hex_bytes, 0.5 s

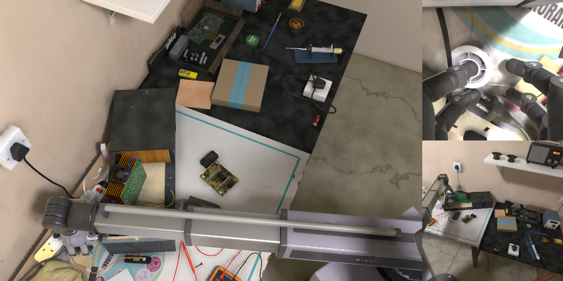R -400 1258 435, -1 100 7, 6 7 -100, 28, tips 18 -22 146, 18 22 147, -18 22 147, -18 -22 147. Camera 2032, -1 85 53, 100 2 0

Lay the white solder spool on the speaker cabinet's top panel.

7FD835804800800800E148008558008007A27FF800791802800863805
